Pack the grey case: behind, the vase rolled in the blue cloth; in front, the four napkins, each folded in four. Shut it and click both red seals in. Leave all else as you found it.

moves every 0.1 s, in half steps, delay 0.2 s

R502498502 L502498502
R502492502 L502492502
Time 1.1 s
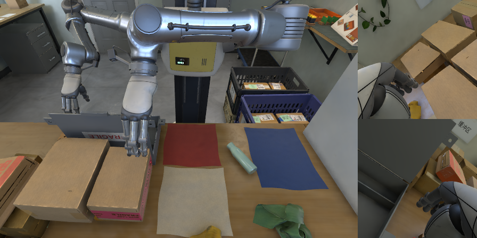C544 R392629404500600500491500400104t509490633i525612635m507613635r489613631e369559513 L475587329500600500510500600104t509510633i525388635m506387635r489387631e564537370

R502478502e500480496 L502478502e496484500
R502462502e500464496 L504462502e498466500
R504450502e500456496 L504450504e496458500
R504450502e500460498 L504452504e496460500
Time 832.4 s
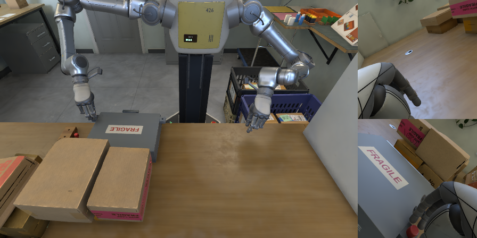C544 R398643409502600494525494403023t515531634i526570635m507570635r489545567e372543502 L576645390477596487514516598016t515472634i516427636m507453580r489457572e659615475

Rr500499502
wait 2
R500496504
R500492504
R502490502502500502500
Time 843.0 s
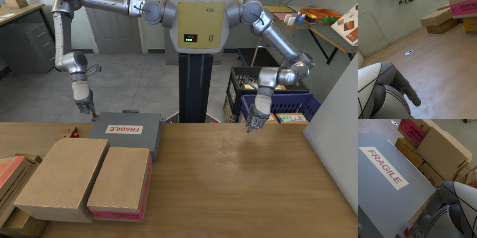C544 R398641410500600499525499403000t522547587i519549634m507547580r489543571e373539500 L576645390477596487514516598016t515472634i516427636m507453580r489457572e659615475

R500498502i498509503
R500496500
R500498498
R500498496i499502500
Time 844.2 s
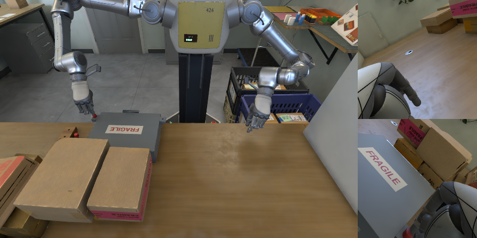C544 R398640409500600499525499403000t522547587i518554635m507547580r489543571e372540500 L576645390477596487514516598016t515472634i516427636m507453580r489457572e659615475

hold
hold
R498512506i499503501
R498514506i499504501
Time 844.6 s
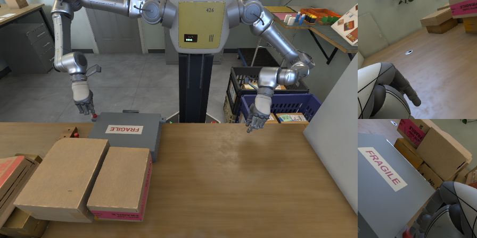C544 R398641408500600499525499403000t522547587i519552634m507547580r489543571e372540500 L576646390477596487514516598016t515472634i516427636m507453580r489457572e659615475

Ri499503501
hold
hold
R496518508
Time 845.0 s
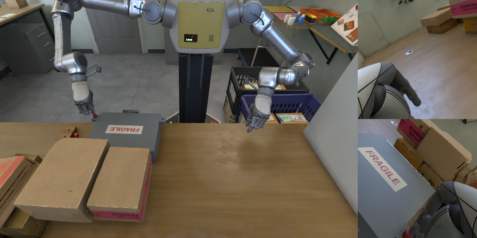C544 R398641408500600499525499403000t522547587i519552635m507547580r489543571e372540500 L577645390477596487514516598016t515472634i516427636m507453580r489457572e659615475

R496520508
hold
hold
R496522508
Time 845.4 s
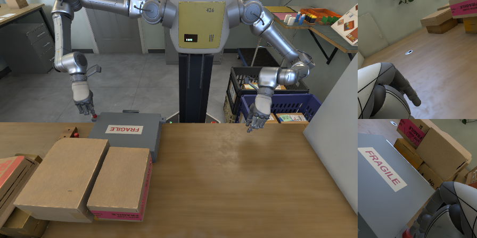C544 R398641408500600498525498403000t522547587i518552635m507547580r489543571e372541500 L577645390477596487514516598016t515472634i516427636m507453580r489457572e659615475

R496524508
Ri499502501
hold
hold
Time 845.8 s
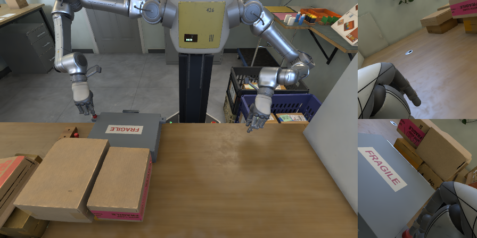C544 R398641408500600498525498403000t522547587i519551634m507547580r489543571e372541499 L577645390477596487514516598016t515472634i516427636m507453580r489457572e659615475

R496524512i500502500
R496526512i499503501
R496530514i499504502
Ri499505502
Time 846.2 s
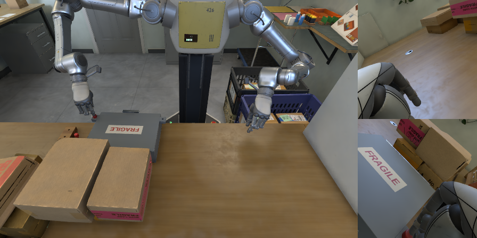C544 R398641408500600498524498403000t522547587i519552634m507547580r489543571e372541499 L577645390477596487514516598016t515472634i516427636m507453580r489457572e659615475

R496532514i499503501
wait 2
R496526512
R496522512
R496518510
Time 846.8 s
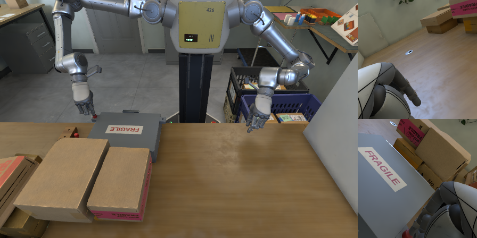C544 R398641408500600498524498403000t522547587i519551634m507547580r489543571e372541500 L577646390477596487514516598016t515472634i516427636m507453580r489457572e659615475

R496512508
R496508508
R496504506
R496500504
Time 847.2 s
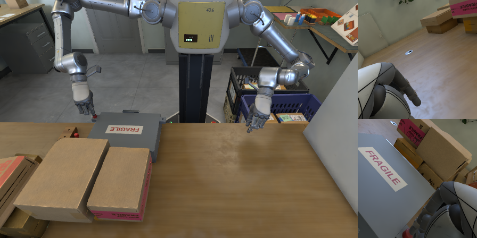C544 R398641408500600499525499403000t522547587i518553635m507547580r489543571e372540500 L576645390477596487514516598016t515472634i516427636m507453580r489457572e659615475

R498496502
R498496502
R500496502
Ri500499500
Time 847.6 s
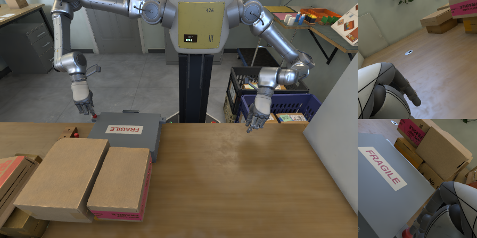C544 R398640409500600500525500403000t522547587i518553635m507547580r489543571e373540500 L576645390477596487514516598016t515472634i516427636m507453580r489457572e659615475

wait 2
R500496502i500499500
R502494502
R502492502
R502490502
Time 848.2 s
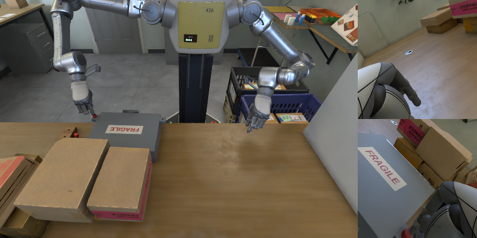C544 R398640408500600500525500403000t522547587i519551634m507547580r489543571e373539500 L576645390477596487514516598016t515472634i516427636m507453580r489457572e659615475

R502486502
R502486504
R504486504
R504488502
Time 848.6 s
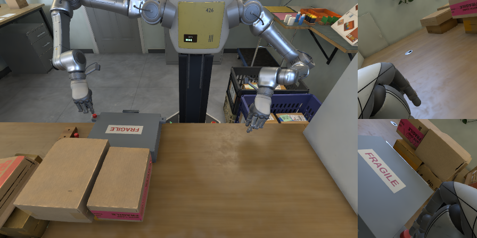C544 R398638409500600500525500403000t522547587i519551634m507547580r489543571e373538501 L576645390477596487514516598016t515472634i516427636m507453580r489457572e659615475

R502490502
hold
hold
hold
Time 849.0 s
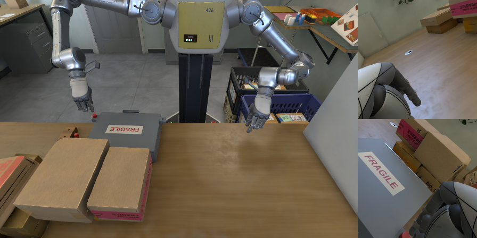C544 R398636409500600500525500403000t522547587i519551634m507547580r489543571e373536501 L576645390477596487514516598016t515472634i516427636m507453580r489457572e659615475

Rt500501502i499504501m500500501
R502496502t498499519i498519504m500501512
Rt493481541i501540505m499511534
Rt489457543i505552501m499541549
Rt489447524i505539498m501561538
Rt494466506i506522496m501551517
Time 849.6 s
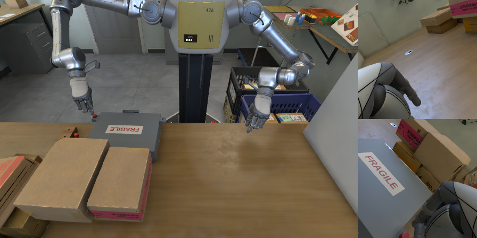C544 R398636409500600500525500403030t516529628i519589639m505561618r489543571e373536501 L576645390477596487514516598016t515472634i516427636m507453580r489457572e659615475

Rt497484498i504510497m501525502
Rm500509500
Rt499496499
Rt500499500i500502499m500499500
